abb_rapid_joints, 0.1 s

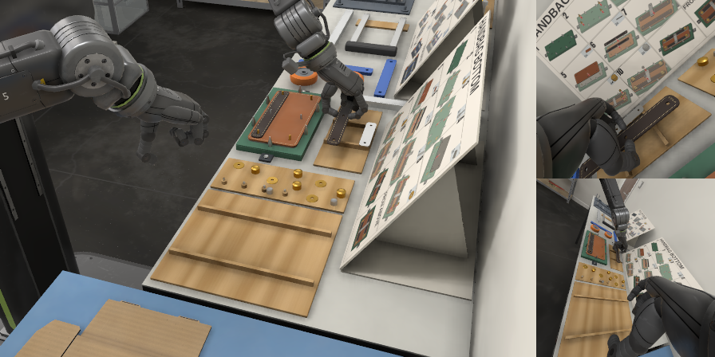R joints 113 70 -102 118 107 -58 -8, 457 -206 205, 0 1 -100, 57 82 1, 39, tips 13 4 97, 13 74 98, 5 37 63, -8 34 55, -18 33 50. L joints 99 44 -118 97 55 -50 73, 601 199 45, 0 0 -100, -100 -1 0, 10, tips 15 -23 90, 14 -55 92, 6 -37 55, -8 -34 50, -18 -33 44. Torso joints 647. Base. Camera 794 -787 663, -27 75 -61, 95 32 -2
T_ROB_R: MoveAbsJ [113.2,70.1,-102.4,118.4,106.6,-57.5,-8.3], vmax, fine, tool0;
T_ROB_R: g_MoveTo 38.6;
T_ROB_R: Set_thumb [13.0,4.3,96.6];
T_ROB_R: Set_index [12.7,74.1,97.6];
T_ROB_R: Set_middle [5.3,36.8,62.5];
T_ROB_R: Set_ring [-8.4,33.5,55.3];
T_ROB_R: Set_little [-18.2,32.9,49.8];
T_ROB_L: MoveAbsJ [98.7,44.0,-117.5,97.5,55.2,-49.5,72.6], vmax, fine, tool0;
T_ROB_L: g_MoveTo 10.4;
T_ROB_L: Set_thumb [14.5,-22.7,90.5];
T_ROB_L: Set_index [14.5,-54.8,91.7];
T_ROB_L: Set_middle [5.5,-36.6,54.7];
T_ROB_L: Set_ring [-8.1,-33.6,49.6];
T_ROB_L: Set_little [-17.6,-32.7,44.5];
Set_torso [647.5];
Set_base [0.0,0.0,0.0];

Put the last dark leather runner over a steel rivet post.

T_ROB_R: MoveAbsJ [113.2,70.1,-102.4,118.4,106.5,-57.5,-8.3], vmax, fine, tool0;
T_ROB_R: g_MoveTo 39.1;
T_ROB_R: Set_thumb [13.3,3.5,96.2];
T_ROB_R: Set_index [13.3,74.0,97.5];
T_ROB_R: Set_middle [5.3,36.8,62.6];
T_ROB_R: Set_ring [-8.4,33.7,55.0];
T_ROB_R: Set_little [-18.0,33.0,49.5];
T_ROB_L: MoveAbsJ [101.6,50.6,-118.9,110.1,51.1,-54.0,77.4], vmax, fine, tool0;
T_ROB_L: g_MoveTo 0.0;
T_ROB_L: Set_thumb [14.2,-28.5,87.4];
T_ROB_L: Set_index [15.7,-47.3,88.5];
T_ROB_L: Set_middle [5.5,-37.6,53.1];
T_ROB_L: Set_ring [-8.2,-33.7,49.2];
T_ROB_L: Set_little [-17.7,-33.7,44.1];
